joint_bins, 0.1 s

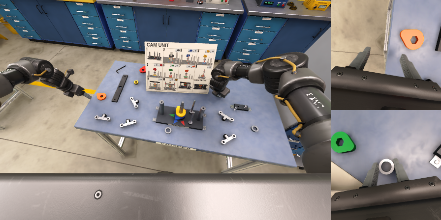R joints 81 20 -122 60 -57 -22 5, 672 -359 868, 34 -39 -86, -76 -65 0, 37. L joints 77 50 -100 58 -52 5 -96, 625 510 902, 26 -8 -96, -29 -96 0, 74. Torso joints 842. Base. Head 0 57. Camera 120 0 1524, 54 0 -84, 0 -100 0

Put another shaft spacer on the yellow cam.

131 130 129 134 125 127 129 57 128 128 128 128 128 128 128 171 128 128 128 128 128 128
